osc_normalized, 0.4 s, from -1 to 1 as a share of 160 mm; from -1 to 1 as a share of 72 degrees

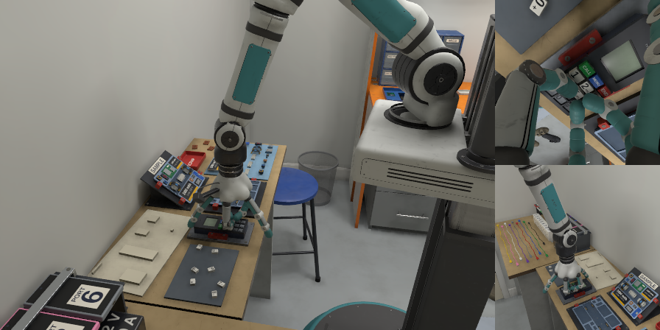R 445 195 33, 0 0 -100, 20 -98 0, 11, tips 0 -13 133, 99 -32 140, 8 11 133, -9 11 132, -100 -32 139. Base. Camera 86 924 637, 35 -81 -47, -92 -40 0

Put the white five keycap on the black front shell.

[0.001, 0.003, -0.004, 0.000, 0.000, 0.000, 0.83, 0.000, -0.020, 0.006, 0.000, 0.000, 0.000, 0.017, 0.018, 0.010, -0.017, 0.024, 0.015, 0.000, 0.000, 0.000, 0.000, 0.000, 0.000]
